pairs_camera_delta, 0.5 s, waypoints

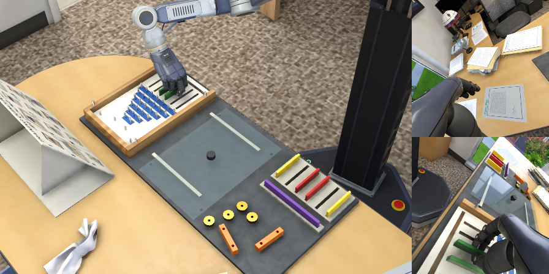R -89 -148 1638, 1 61 79, 61 62 -49, 6, tips 15 35 124, 24 55 125, 7 57 125, -10 43 56, -22 41 51. L 526 9 990, 4 65 76, 58 -64 51, 96, tips 15 12 123, 21 -106 124, 4 -106 125, -13 -107 122, -28 -104 102. Base. Camera 1189, -4 -65 -76

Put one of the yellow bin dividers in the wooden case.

R: position x=+5 y=-20 z=-31 grip=+6 thumb thumb_x=+0 thumb_y=-1 thumb_z=+0 index index_x=+0 index_y=+5 index_z=+0 middle middle_x=+0 middle_y=+4 middle_z=+0 ring ring_x=+0 ring_y=-2 ring_z=+8 little little_x=+1 little_y=-1 little_z=+4 | L: position x=+1 y=+0 z=+0 | base forward=+0 left=+0 turn_left=+0.0
